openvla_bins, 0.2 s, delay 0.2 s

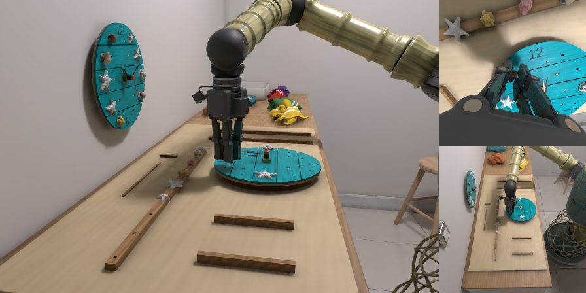R 18 13 810, 1 96 28, 66 -21 72, 15. Base. Camera 317, -1 -96 -28

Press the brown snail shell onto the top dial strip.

128 134 130 129 128 128 20 128 128 128
